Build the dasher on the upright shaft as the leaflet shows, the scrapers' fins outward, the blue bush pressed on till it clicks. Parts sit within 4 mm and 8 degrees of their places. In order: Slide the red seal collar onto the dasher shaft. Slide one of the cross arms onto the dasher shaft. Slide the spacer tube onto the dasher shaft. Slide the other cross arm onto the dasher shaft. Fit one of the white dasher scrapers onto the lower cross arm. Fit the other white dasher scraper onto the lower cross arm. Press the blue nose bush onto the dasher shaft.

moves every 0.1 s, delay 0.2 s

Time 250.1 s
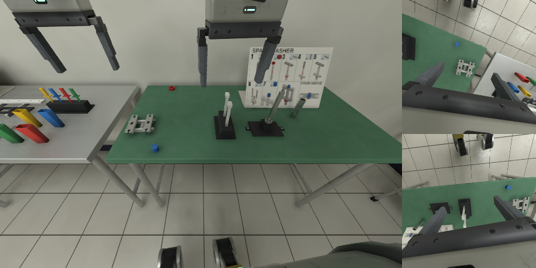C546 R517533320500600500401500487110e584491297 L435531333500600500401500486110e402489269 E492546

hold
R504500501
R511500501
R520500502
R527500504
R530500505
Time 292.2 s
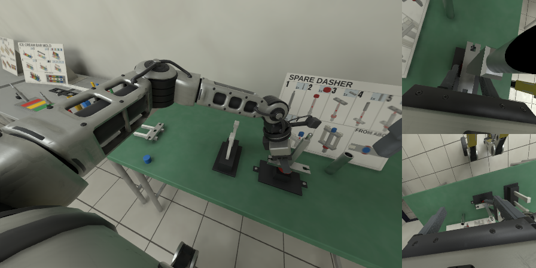C543 R574535272500600500409500540110e619499219 L572595314547586481463500407048e477531324 E524543

R511510510499509501460 L484485507
R515514513499513501480 L478480509
R518516515498518501500 L473478511
R520518517497523502500 L468477514
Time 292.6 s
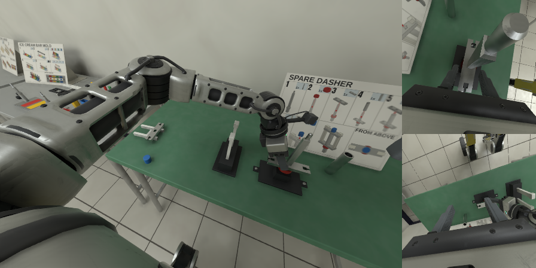C543 R577537275499600499412500547070e620501220 L569592316547586482463500407048e472529325 E524543

R521519519497527503500 L466480515
R521519519497528503500e502507504 L468483514
R519519518498529503500e501504503 L473487512
R518518517499529503500 L480491509
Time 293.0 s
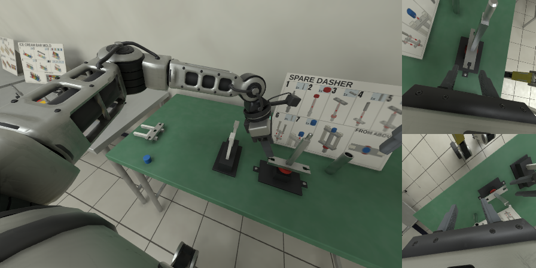C543 R587546283494600495437500577054e621505222 L554581322547586482463500407048e455523328 E524543

R518517517499529504500 L488495505
R518516517499529504500
R517516517499529504500
R517516517500530504500 L500500500
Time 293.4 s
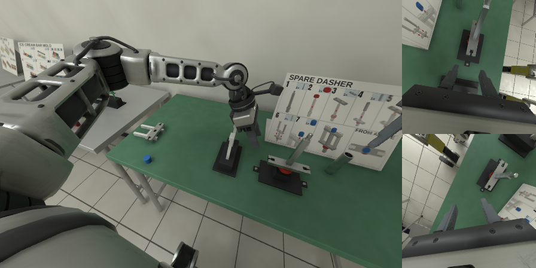C543 R595554291486599497476500597054e622508224 L546578326547586481463500407048e449523328 E524543

R517516517501530504500e501504501
R518516518501529504500
R518516519502529504500
R518517519502529504500
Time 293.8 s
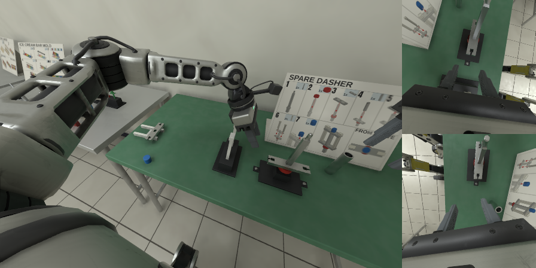C543 R603561298480598504521500598054e623511225 L546578326547586481463500407048e449522328 E524543

R520518519503529504500
R521518520503529503500
R522518520503528503500
R522519521503526502500
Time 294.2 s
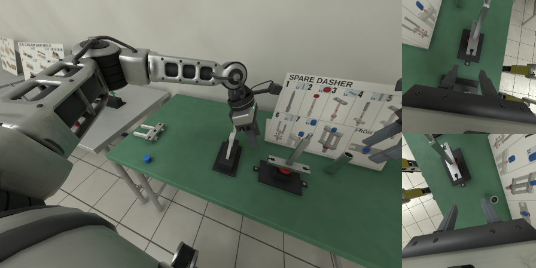C543 R611569307479596517562500579054e623515226 L546578326547586481463500407048e449522328 E524543

R521518520503523502500e499505508
R519516518503519501500e498503508
R516513514503514500500e499504507
R512510511502509500500e499505507
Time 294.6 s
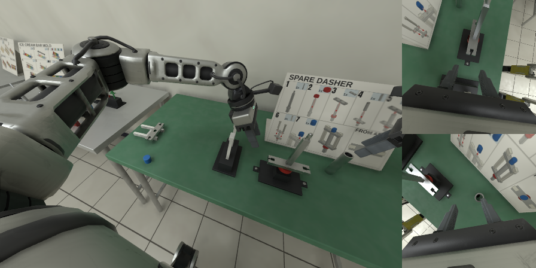C543 R621577315483595528586501550054e623517229 L546578326547586481463500407048e449523328 E524543

R508506507501506500500e499503505
Re499499502
hold
hold
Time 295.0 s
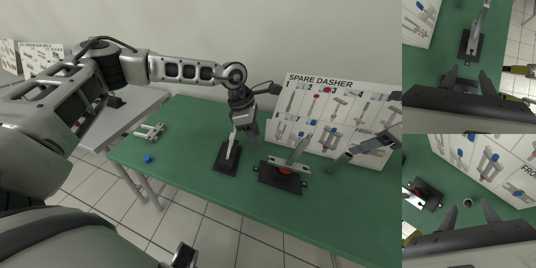C543 R625581319487594531592500539054e623519231 L546578326547586481463500407048e449522328 E524543

hold
hold
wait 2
R498505501
R495511502
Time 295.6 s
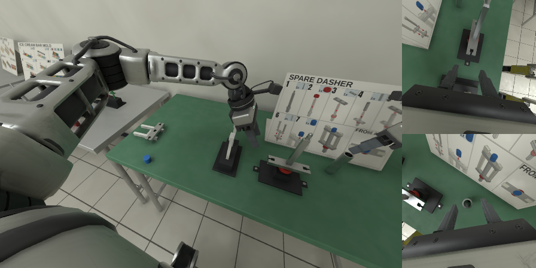C543 R625581319487594532592500539054e622518232 L546578326547586481463500407048e449522328 E524543

R494517502500500501500
R496520502
R498521501
R500519500
